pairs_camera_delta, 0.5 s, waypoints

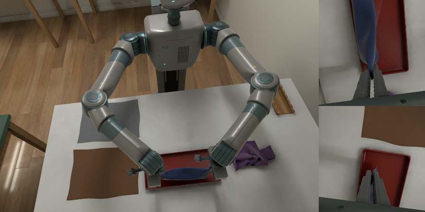R -15 333 938, 6 50 86, -10 -86 51, 7. L 244 302 938, 5 50 86, -10 -86 51, 8. Base. Camera 1934, -6 -51 -86

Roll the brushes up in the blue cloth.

R: position x=+1 y=+4 z=+0 rotation rx=-0.2 ry=+0.0 rz=+0.0 grip=-3 | L: position x=+1 y=+4 z=+0 rotation rx=-0.4 ry=+0.2 rz=-0.1 grip=-1 | base forward=+0 left=+0 turn_left=+0.0
